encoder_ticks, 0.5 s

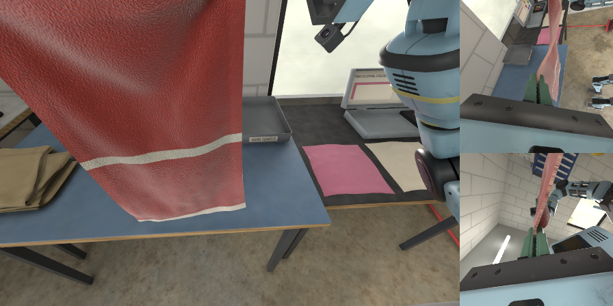R joints 99 29 -30 109 114 -58 -46, 427 -24 1343, -4 100 -4, -84 -5 -54, 4. L joints 116 61 -35 112 -63 87 -34, 414 232 1313, 39 -71 -59, -87 -8 -49, 3. Torso joints 425. Base. Head -4 45. Camera 185 -6 1336, 71 -5 -71, -7 -100 0
3174,2374,1705,3285,3349,1392,1527,4,3372,2745,1652,3320,1328,3034,1660,3,425,0,0,2048,2003,2560

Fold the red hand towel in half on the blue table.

3127,2420,1693,3392,3327,1471,1631,6,3424,2764,1647,3365,1326,3074,1668,1,426,0,0,2048,2003,2560
